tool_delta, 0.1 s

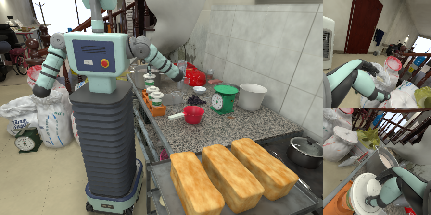R -88 483 1507, 0 100 -1, -23 1 97, 43, tips 13 11 105, 19 67 105, 2 67 105. L -865 446 1452, 7 41 91, 100 -6 -5, 53, tips 13 -6 105, 18 -72 106, 3 -72 105. Base. Camera 731, 1 47 88, 100 -3 0

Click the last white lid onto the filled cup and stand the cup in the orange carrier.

R500500499500500500485t503536489i498476494m501487497 L500500500500500500501t500501500i500501500m500500500 B500500500
